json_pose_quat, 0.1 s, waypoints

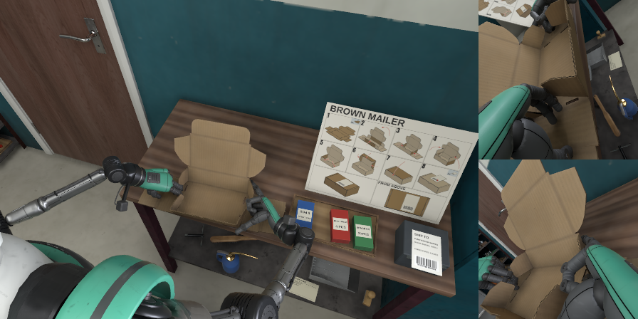R 475 -211 820, -23 94 -24, 97 25 4, 96, tips 14 -28 116, 20 36 67, 5 156 98, -10 40 66, -20 39 60. L 458 32 797, 18 5 -98, -41 91 -3, 45, tips 13 -20 124, 23 -87 125, 6 -73 124, -10 -43 56, -22 -42 51. Base. Camera -8 -387 1737, 58 21 -79, 33 -95 -1
{"right": {"position": [0.475, -0.211, 0.820], "rotation": [0.478, -0.474, -0.629, -0.389], "gripper": 0.096, "thumb": [0.014, -0.028, 0.116], "index": [0.020, 0.036, 0.067], "middle": [0.005, 0.156, 0.098], "ring": [-0.010, 0.040, 0.066], "little": [-0.020, 0.039, 0.060]}, "left": {"position": [0.458, 0.032, 0.797], "rotation": [0.093, -0.212, 0.973, 0.003], "gripper": 0.045, "thumb": [0.013, -0.020, 0.124], "index": [0.023, -0.087, 0.125], "middle": [0.006, -0.073, 0.124], "ring": [-0.010, -0.043, 0.056], "little": [-0.022, -0.042, 0.051]}, "base": [0.000, 0.000, 0.000]}

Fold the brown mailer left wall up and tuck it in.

{"right": {"position": [0.473, -0.209, 0.813], "rotation": [0.489, -0.470, -0.621, -0.392], "thumb": [0.013, -0.031, 0.114], "index": [0.019, 0.035, 0.066], "middle": [0.003, 0.148, 0.108], "little": [-0.021, 0.039, 0.060]}, "left": {"position": [0.456, 0.035, 0.833], "rotation": [0.084, -0.213, 0.973, 0.013], "gripper": 0.046, "thumb": [0.015, -0.021, 0.124], "index": [0.024, -0.086, 0.125], "middle": [0.006, -0.074, 0.125], "ring": [-0.010, -0.042, 0.060], "little": [-0.021, -0.041, 0.055]}}
